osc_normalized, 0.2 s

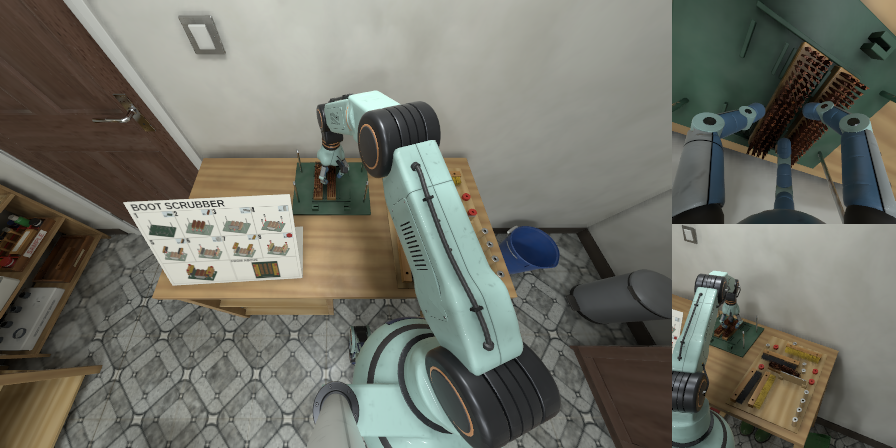R 606 232 69, 0 4 -100, 0 100 4, 50, tips 0 -33 146, 28 17 147, -28 17 146. Base. Head 0 62. Camera 35 210 741, 47 0 -88, 0 -100 0

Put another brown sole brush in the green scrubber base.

[-0.050, -0.121, 0.176, 0.000, 0.005, -0.378, 0.20, 0.000, -0.012, 0.000, 0.012, 0.008, -0.003, -0.014, 0.004, 0.001, 0.000, 0.000, 0.000, 0.000, 0.000]
